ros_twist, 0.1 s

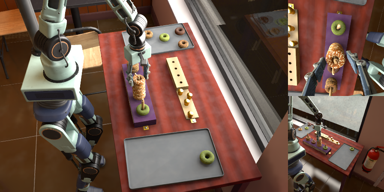R 358 -2 161, 0 -1 -100, -86 -51 1, 66. Base. Camera 359 -908 1113, 2 64 -76, 100 -4 -1

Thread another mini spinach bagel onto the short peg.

twist: {linear: {x: 0.000, y: 0.000, z: 0.088}, angular: {x: 0.00, y: 0.00, z: 0.00}}
gripper: {position: 0.066}
cmd_vel: {linear: {x: 0.000, y: 0.000}, angular: {z: 0.00}}
